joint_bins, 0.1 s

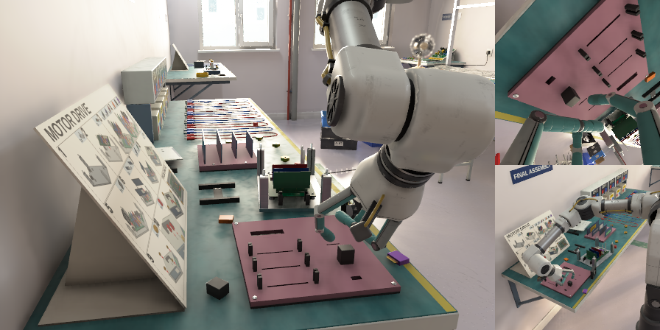R joints 86 1 -114 70 -95 103 -30, 473 -52 60, -7 -62 -78, 20 -78 59, 42, tips 0 34 176, 21 12 200, -21 12 199. Torso joints 421. Base. Camera 762 423 361, -25 -91 -32, -96 27 -1

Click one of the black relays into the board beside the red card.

130 137 131 137 128 120 106 62 128 128 128 128 128 128 128 128 128 128 128 128 128
